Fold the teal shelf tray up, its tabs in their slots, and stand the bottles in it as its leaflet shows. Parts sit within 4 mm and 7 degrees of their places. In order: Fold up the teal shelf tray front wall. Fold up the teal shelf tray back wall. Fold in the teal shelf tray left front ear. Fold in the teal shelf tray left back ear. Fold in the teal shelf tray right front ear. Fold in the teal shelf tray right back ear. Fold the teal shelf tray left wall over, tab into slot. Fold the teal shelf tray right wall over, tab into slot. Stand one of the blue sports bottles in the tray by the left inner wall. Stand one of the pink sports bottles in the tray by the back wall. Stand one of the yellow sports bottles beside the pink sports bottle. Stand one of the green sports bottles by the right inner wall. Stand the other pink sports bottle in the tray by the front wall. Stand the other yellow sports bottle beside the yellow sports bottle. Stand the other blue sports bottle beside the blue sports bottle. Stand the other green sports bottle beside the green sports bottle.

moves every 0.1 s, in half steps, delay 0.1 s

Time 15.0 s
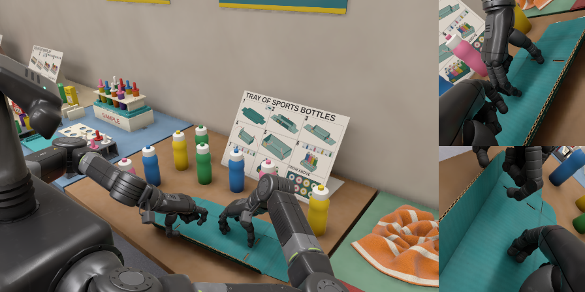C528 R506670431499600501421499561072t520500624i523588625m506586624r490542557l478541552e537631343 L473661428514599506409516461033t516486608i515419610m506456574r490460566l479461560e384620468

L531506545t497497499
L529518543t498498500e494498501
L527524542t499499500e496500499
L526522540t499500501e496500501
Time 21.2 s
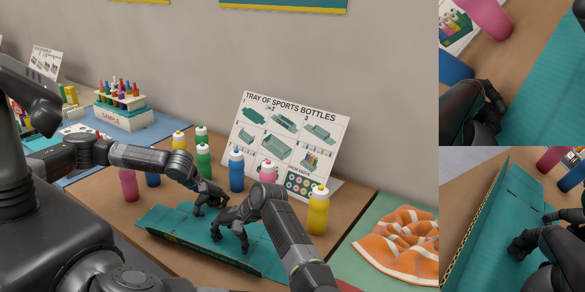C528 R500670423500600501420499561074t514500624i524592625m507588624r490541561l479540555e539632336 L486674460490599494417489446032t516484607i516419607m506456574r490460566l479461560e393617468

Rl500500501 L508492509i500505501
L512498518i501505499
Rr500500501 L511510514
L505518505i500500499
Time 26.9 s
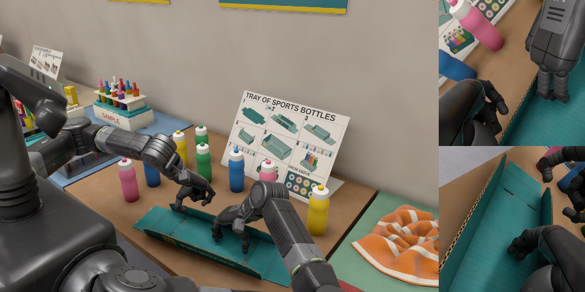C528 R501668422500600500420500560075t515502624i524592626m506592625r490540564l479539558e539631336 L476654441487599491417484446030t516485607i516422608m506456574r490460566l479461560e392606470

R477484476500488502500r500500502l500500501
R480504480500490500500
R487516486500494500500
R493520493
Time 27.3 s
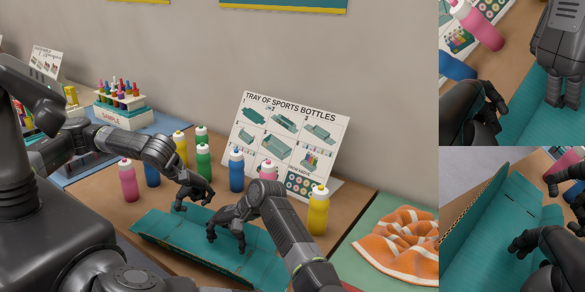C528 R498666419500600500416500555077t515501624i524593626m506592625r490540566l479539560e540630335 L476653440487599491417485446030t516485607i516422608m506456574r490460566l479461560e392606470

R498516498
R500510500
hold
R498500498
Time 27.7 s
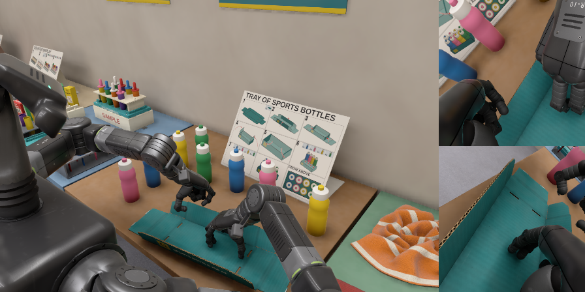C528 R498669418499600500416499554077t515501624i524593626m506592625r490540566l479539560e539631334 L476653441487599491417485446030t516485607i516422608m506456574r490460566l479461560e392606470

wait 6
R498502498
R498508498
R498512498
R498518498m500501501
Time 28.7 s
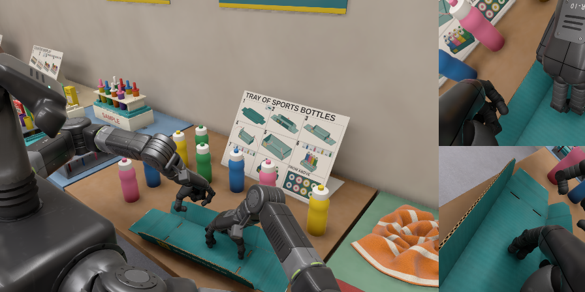C528 R497670418499600500416499554077t515501624i524593626m506592625r490540566l479539560e539631334 L476653440487599491417485446030t516485607i516422608m506456574r490460566l479461560e392606470

R500522498
R500526498
R505528503t500502501
R511528512498498500500m500503502
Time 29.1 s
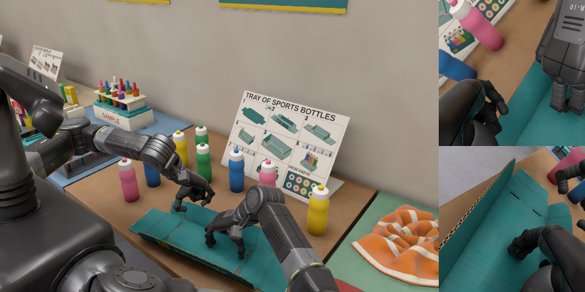C528 R497670418500600501416499554077t515499624i524592626m506591625r490540566l479539560e539632334 L476653440487599491417485446030t516485607i516422608m506456574r490460566l479461560e392606470

R519530525t499503501
R529530535t496504501m499505502
R532530540m498505502
R535530542t491505500
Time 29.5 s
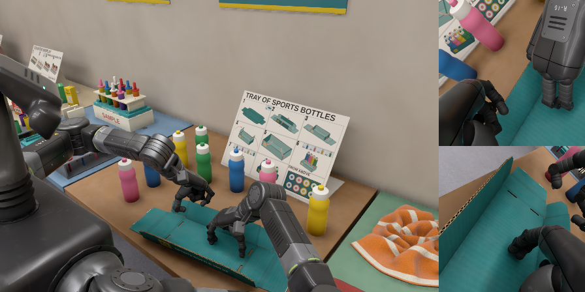C528 R499670422500600501415499553079t522498625i524593626m508591625r490540566l479539560e538632338 L475653440487599492417485446030t516485607i516422608m506456574r490460566l479461560e392606470

R532530539498498500500t491503500m497502501
R529530531t493506500i500498500m498498500r500500499l500500499
R523530522t494511501i500495500m498494500r500500497l500500497
Rt495512501i500494500l501500497
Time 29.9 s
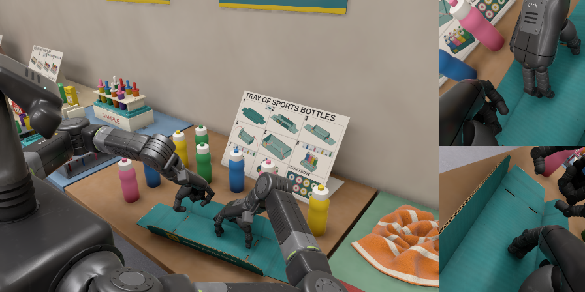C528 R504670430499600500415499553079t521499624i524592626m508593625r490540566l479539560e537631345 L475653440487599492417485446030t516485607i516422608m506456574r490460566l479461560e392606470

R506530501t494511501i499496501m499496501r500500497
R500530490t494508501i499498501m499498501r500500497l501501497
R497530484t494506500i499499500m499499501
Rt495505501i501500500m500500501r500501498
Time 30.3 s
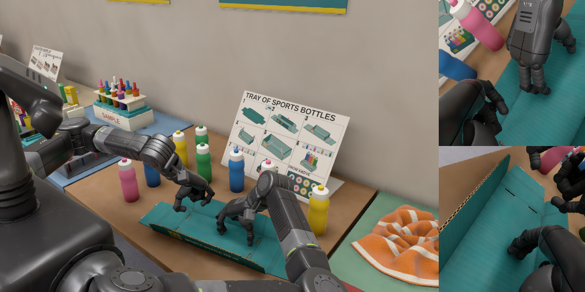C528 R505670431500600501415499553077t521499625i524590626m507591625r490540562l479539557e537631345 L475653440487599491417485446030t516485607i516422608m506456574r490460566l479461560e392606470

Rt496504500i501500500l500501500
Rt497503500r500501500l500500501
Rr499500501
Rt497502500i501501500m501501500r500500502l500499502 L485500499502494498500
Rr500499502 L459500498503484493500
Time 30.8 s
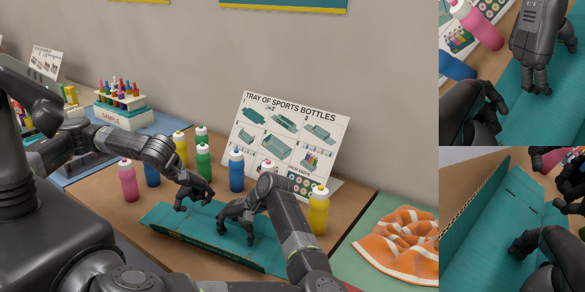C528 R505670430500600501416499554077t518499624i523591626m505591625r490541561l479540555e537631344 L476653440487599491417485446030t516485607i516422608m506456574r490460566l479461560e392606470

Rr500500502l500500502 L438502498504476491500
Rr500500502 L430502497504472489500
L428504496504472489500
L430504497504472489500
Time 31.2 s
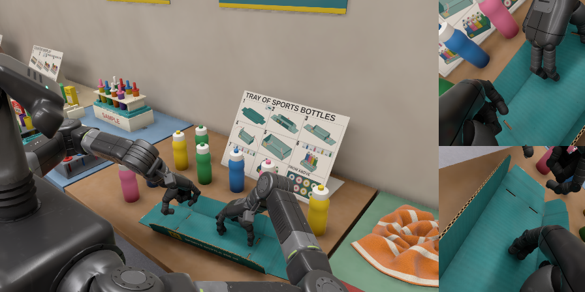C528 R505670430500600501416499554077t518500624i522591625m506592624r490541563l479540557e537631344 L465654440495600493426491434030t516485607i516422608m506456574r490460566l479461560e383607471

L432504497504472491500
L434504497504472491500
Rl500499501 L451520498503480493500e465512497
Rr500500501 L475552499502490498500e478526494
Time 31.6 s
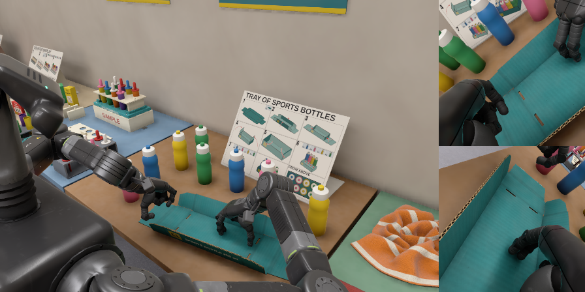C528 R505670430500600501416499554077t517500624i522591625m506592624r490541564l479540558e537631344 L450655439504600496440499420030t516485607i516422608m506456574r490460566l479461560e372610471

L499576506e490538492
R499532494 L511586514e492542491
L519562533e491526494
L529522553e490500500
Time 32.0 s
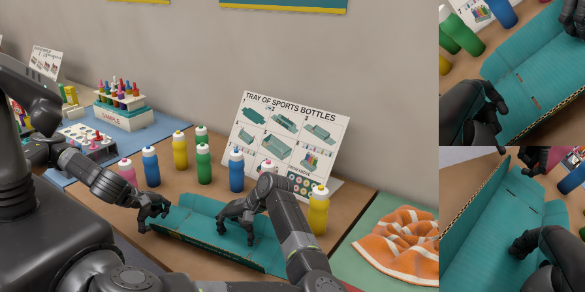C528 R504670430500600501416499554077t517499624i522591625m506592624r490541565l478539559e537631344 L448668440506600497444500417030t516485607i516422608m506456574r490460566l479461560e368617469

R500532492 L538492558e501484504
L550482545e520484506
L556482526e540490504
L560484506i500499499e556496503
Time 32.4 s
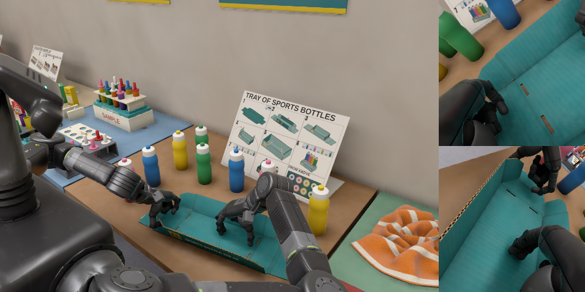C528 R504670430500600501416499554077t517499624i522591625m506592624r490541565l478539559e537631344 L453670449505600497444500417031t516485607i516422608m506456574r490460566l479461560e369616469

L558492486e563504500
L553500469t501499499e563510498
L541506459e558512493
L526508458e547514493
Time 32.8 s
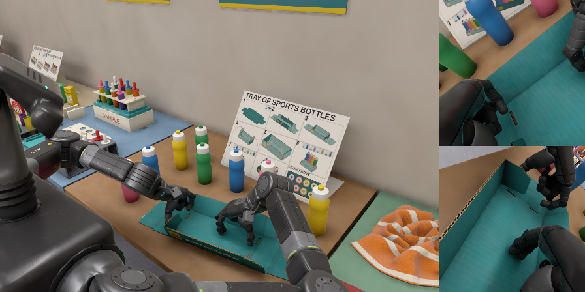C528 R504670430500600501416499554077t517499624i522591625m506592624r490541565l478539559e537631344 L466668449505600497444500417031t515485607i516422607m506456574r490460566l479461560e381616470

L514506467e531512494
L506506478e518508497
L499492494
L491474508t501501500
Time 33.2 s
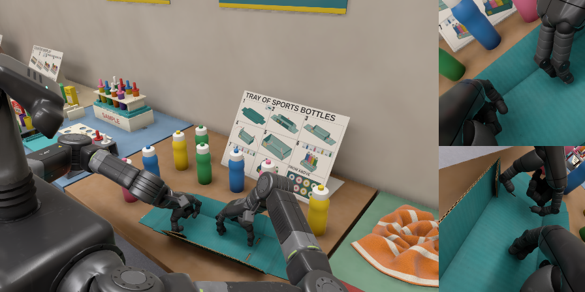C528 R504670430500600501416499554077t517500624i522591625m506592624r490541565l478539559e537631344 L470670442506600497444501417030t516483607i516421607m506456574r490460566l479461560e388618468

L490444512
L495414507
L500418502e504454507
L502456502t500501500
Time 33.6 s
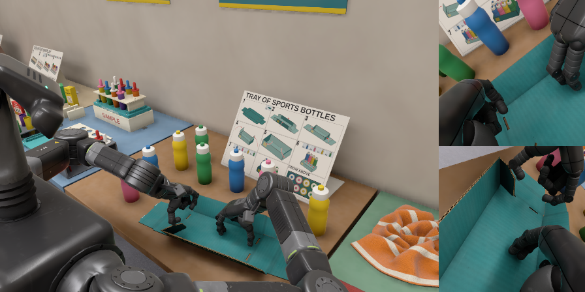C528 R504670430500600501416499554077t517500624i522591625m506592624r490541565l478539559e537631344 L469659443506600497444501417030t516484607i516421607m506456574r490460566l479461560e387613470

L500490500
hold
hold
hold
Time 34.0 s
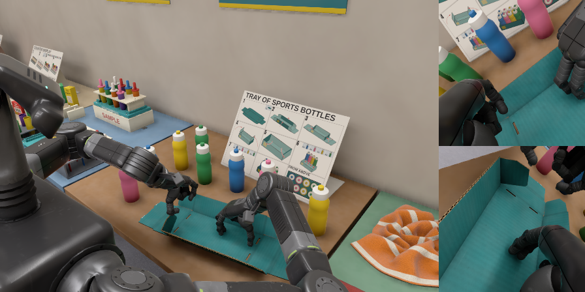C528 R504670430500600501416499554077t517500624i522591625m506592624r490541565l478539559e537631344 L468653443506600497444501417031t517485607i516421607m506456574r490460566l479461560e387609470

hold
hold
L502498500
hold
hold
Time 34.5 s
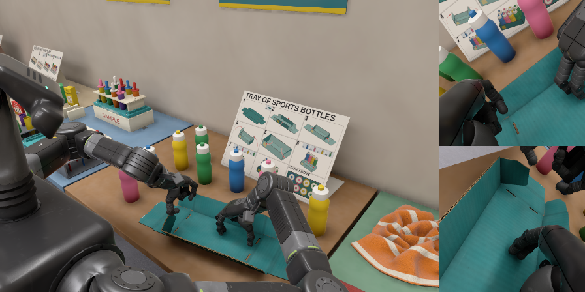C528 R504670430500600501416499554077t517500624i522591625m506592624r490541565l478539559e537631344 L468653443505600497444501417031t517485607i516421607m506456574r490460566l479461560e387609470

hold
L493502538493508495500
L487504578486514493500
R499532494 L480506604484518491500t499500500
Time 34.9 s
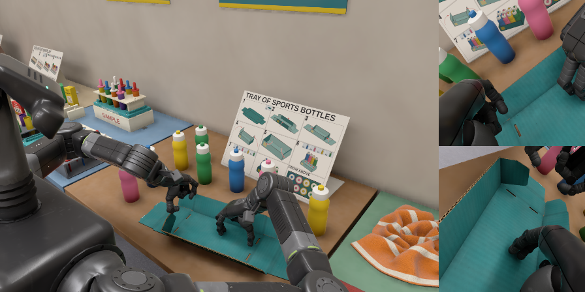C528 R505670430500600501416499554077t517500624i522592625m506592624r490541565l478539559e537631344 L468654448507600494441499419031t517485607i516421607m506456574r490460566l479461560e384609470

L481506602484518491500
L481506600482518491500
L485508591484516491500e437494492
L491534559490510492500
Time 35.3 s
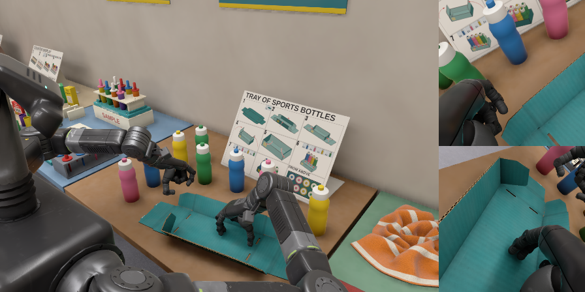C528 R504670430500600501416499554077t517499624i522591625m506592624r490541565l478539559e537631344 L464655467511597480431493428031t516485607i516421607m506456574r490460566l479461560e364610470

L496566519
L494586489
L487578474
L475542456
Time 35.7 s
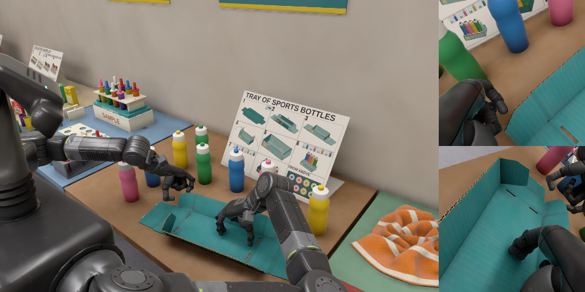C528 R504670430499600501416499554077t517499624i522591625m506591624r490541565l478539559e537631344 L462668471513596477428493430031t516485607i516421607m506456574r490460566l479461560e359614468

L468502441
L479482437
L498478437e507492503
L521482443504500501500
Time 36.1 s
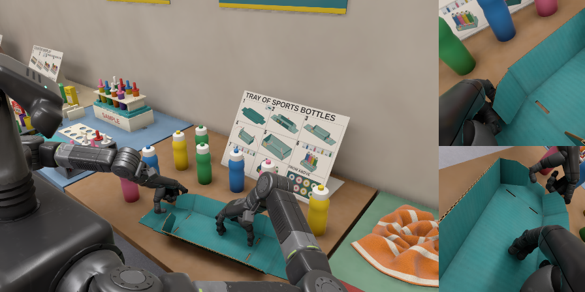C528 R504670430499600501416499553077t517499624i522591625m506591624r490541565l478539559e537631344 L457669459514596478429494430031t516485607i516420607m506456574r490460566l479461560e354616466

L537488452510498500500
L550498464512498500500i500502501
L557508477514498499500
L555514491514498497500
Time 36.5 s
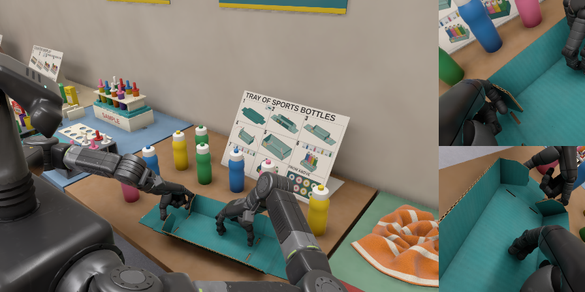C528 R504670430499600501416499553077t517499624i522591625m506591624r490541565l478539559e537631344 L464668451514598484430499429031t516485607i516422608m506456574r490460566l479461560e364618468

L551516502512498498500
L534512508
L516502507i500499500
L497482507502500500500
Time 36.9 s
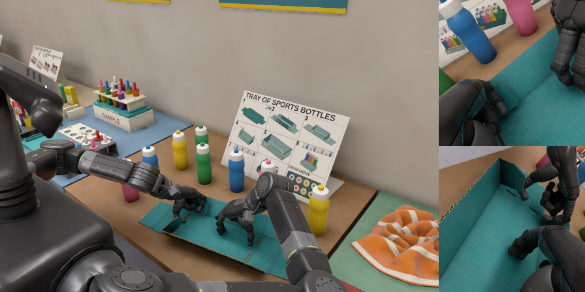C528 R504670430500600501416499554077t517499624i522591625m506592624r490541565l478539559e537631344 L473670451515598491431504428030t515485607i516423608m506456574r490460566l479461560e375622468

L489458504i500498499e489476506
L491428504e494456511
L496408501500502502500
L500430498503514504500
